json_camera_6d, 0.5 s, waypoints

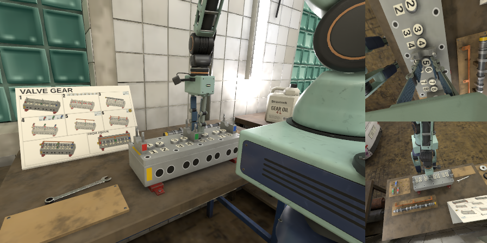R 54 19 672, -2 96 26, -55 -23 81, 29. Base. Camera 1159, 2 -96 -27
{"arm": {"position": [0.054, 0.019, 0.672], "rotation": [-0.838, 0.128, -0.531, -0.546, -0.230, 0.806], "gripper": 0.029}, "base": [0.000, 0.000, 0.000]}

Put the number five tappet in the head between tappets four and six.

{"arm": {"position": [0.053, 0.032, 0.676], "rotation": [-0.803, 0.143, -0.579, -0.596, -0.226, 0.771], "gripper": 0.021}, "base": [0.000, 0.000, 0.000]}
